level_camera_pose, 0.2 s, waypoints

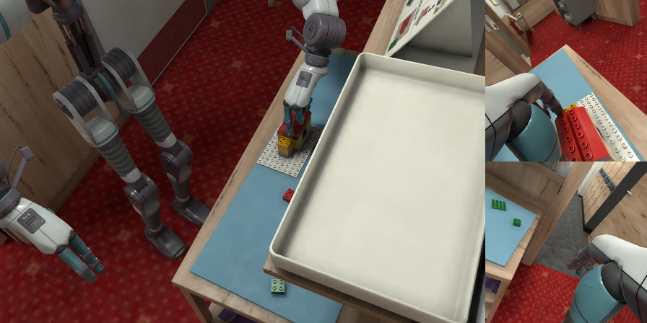R -463 847 413, 1 100 0, 79 -1 -61, 119, tips 21 -14 152, 30 130 154, 6 130 155. L 43 984 858, 0 100 0, 49 0 87, 60, tips 22 -4 154, 21 -113 155, 9 -56 78. Base. Camera 1096, -10 80 59, 99 12 0
R384712353501600500579499439119t500500500i500500500m500500500 L511746465500600500549500587060t500500500i500500500m500500500 B500500500

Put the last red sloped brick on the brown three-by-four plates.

L511747465500600500549500587045t502464497i503537498
